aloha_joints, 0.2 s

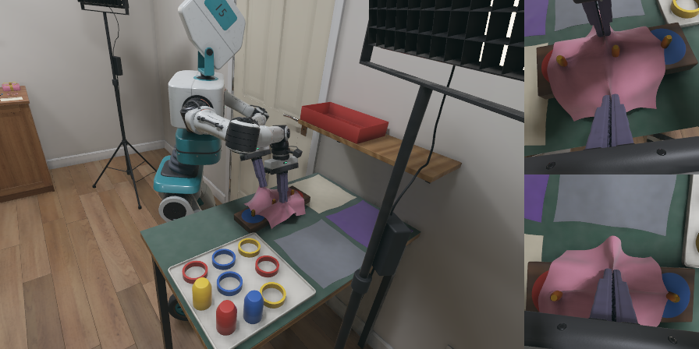R joints 108 63 -120 128 -104 83 126, 384 -321 86, 12 -22 -97, -88 -48 0, 2. L joints 63 -1 -87 111 41 -79 47, 318 -196 78, 27 -48 -84, -88 -48 0, 2. Torso joints 335. Base. Camera 153 -1280 723, 13 87 -48, 99 -10 8
[1.102, -0.026, -1.523, 1.929, 0.720, -1.385, 0.821, 0.01, 1.888, 1.102, -2.091, 2.228, -1.818, 1.446, 2.207, 0.01, 0.335, 0.000, 0.000, 0.000]

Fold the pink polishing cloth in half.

[1.111, -0.027, -1.505, 1.939, 0.742, -1.401, 0.822, 0.00, 1.904, 1.105, -2.077, 2.230, -1.802, 1.465, 2.200, 0.00, 0.335, 0.000, 0.000, 0.000]
